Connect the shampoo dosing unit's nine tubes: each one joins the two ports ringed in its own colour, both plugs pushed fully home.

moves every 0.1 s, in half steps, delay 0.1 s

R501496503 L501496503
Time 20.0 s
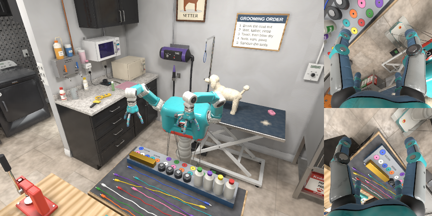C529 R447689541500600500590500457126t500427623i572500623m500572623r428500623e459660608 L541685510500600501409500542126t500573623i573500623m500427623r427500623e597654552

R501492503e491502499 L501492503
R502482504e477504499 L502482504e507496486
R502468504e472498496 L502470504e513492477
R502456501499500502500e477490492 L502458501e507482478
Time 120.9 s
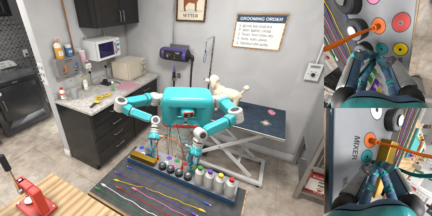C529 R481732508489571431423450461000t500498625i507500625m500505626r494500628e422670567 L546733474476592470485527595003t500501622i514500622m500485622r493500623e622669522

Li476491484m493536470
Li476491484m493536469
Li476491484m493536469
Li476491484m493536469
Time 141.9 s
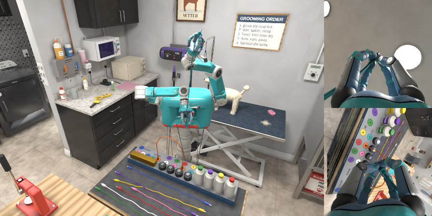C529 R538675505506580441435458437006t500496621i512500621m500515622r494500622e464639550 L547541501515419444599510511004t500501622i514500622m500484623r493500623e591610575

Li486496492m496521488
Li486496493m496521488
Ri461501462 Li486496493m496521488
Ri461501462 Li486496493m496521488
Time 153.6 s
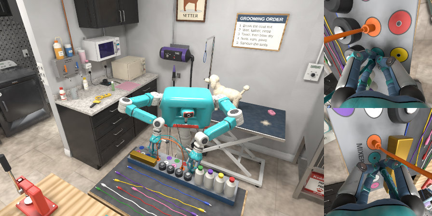C529 R483734506482595474407475475006t500497620i512500621m500516622r494500622e432668556 L546741474473593475485522596003t500500622i514500621m500484622r492500623e622673521

R500516500509500494500 Li485497492m497520489
R497512501504500498500 Li485497492m497520489
R496508502 Li485497492m497520489
R497504501 Li485497492m497520489
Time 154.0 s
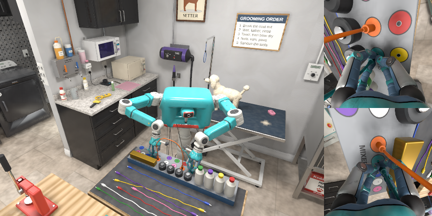C529 R483738507485597479406480473006t500497620i512500621m500516622r494500622e432670556 L546741474473593475485522596003t500500622i514500621m500484622r492500623e622673521

R497504501 Li485497492m497520489
R497508501t500526476i462500463m500460463r539500456 Li485497492m497520489
R500510500t500523480i465500469m500463469r537500462 Li485497492m497520489
Rt500522482i466500471m500464471r536500465 Li485497492m497520489
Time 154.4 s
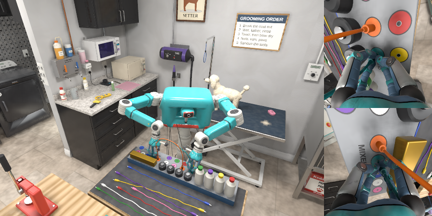C529 R483739506485597479406479473006t500497620i512500621m500516622r494500622e432670556 L546741474473593475485522596003t500500622i514500621m500484622r492500623e622673521

Rt500525478i463500466m500462466r538500459 Li485497492m497520489
Rt500527474i461500460m500459460r540500453 Li485497492m497520489
Li485497492m497520489
Li485497492m497520489
R500508500i461500461m500459461 L501506503i485497492m497520489
R500512500 L501502503i485497492m497520489
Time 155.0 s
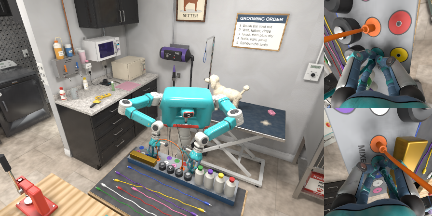C529 R483739506485597479406479473006t500497620i512500621m500516622r494500622e432670556 L546741474473593475485522596003t500500622i514500621m500484623r492500623e622673521

R500514500 L502504501i485497492m497520489
L502506501i485497492m497520489
L500504500i485497492m497520489
R500502500 L500500500i485497492m497520489
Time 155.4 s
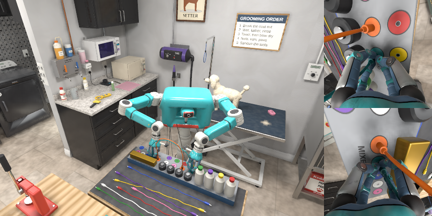C529 R483740506485596479406479473006t500497620i512500621m500516622r494500622e432671556 L547741474473593475485522596003t500500622i514500621m500484623r492500623e622673521

Li485497492m497520489
Li485497492m497520489
L501500503i485497492m497520489
Li485497492m497520489
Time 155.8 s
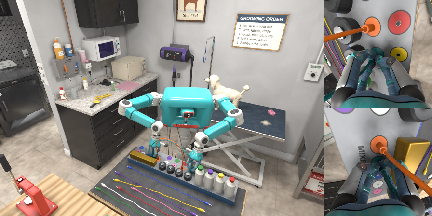C529 R483740506485597479406479473006t500497620i512500621m500516622r494500622e432671556 L547740474473593475485522596003t500500622i514500621m500484623r492500623e622672521

Li485497492m497520489
Rt500521482i467500473m500466473r535500467 Lt500491494i488498494m498515492r515500490
Rt500508495i487500493m500486493r514500491 Lt500497498i496499498m499506498r505500497
Rt500499500i501500500m500501500r499500500 Lt500501500i501500500m500499500r499500500
Rt500498500i502500500m500501500r498500500 Lt500502500i502500500m500498500r498500500
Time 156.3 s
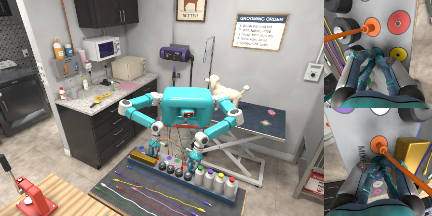C529 R483740506485597479406479473009t500495621i513500622m500517622r493500623e432671556 L547740474473593475485521596006t500501622i515500622m500482623r491500624e622672521

R501502503t500498500i502500500m500502500r497500500 Lt500503500i503500500m500497500r498500500
Rt500497499i503500500m500503500r497500499 Lt500504500i504500500m500497500r497500499
Rt500489501i509500501m500508500r489500500 Lt500516501i512500501m500489500r490500500
Rt500488501i511500501m500509500 Lt500516501i512500501m500490500r491500500
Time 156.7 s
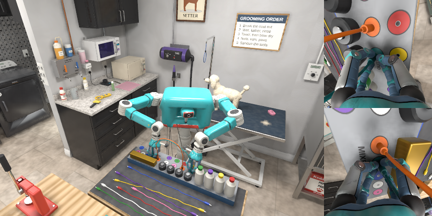C529 R483741506485597479406480473017t500490621i517500622m500521622r488500622e432671556 L547741474474593475485521597016t500507623i520500622m500478623r487500623e622673521

Rt500490502i506500501m500505501 Li508500501m500495500r493500500
Rt500495501i500500501m500499500 Lt500506500i501500500m500501500
Ri497500500m500495500r498500500 Li496500500m500505500
Rt500498501i497500500m500495500 Li494500500m500507500
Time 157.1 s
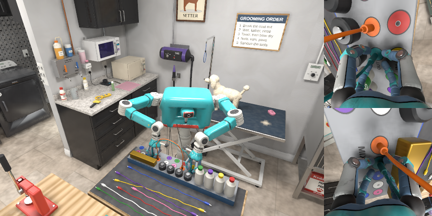C529 R483741506485597479406480473030t500480623i522500623m500524623r480500623e432671556 L547741474474593475485521597033t500520623i526500623m500474623r480500623e622673521

Rr499500500 Li494500500
hold
hold
R499496502 L499496502498500499500
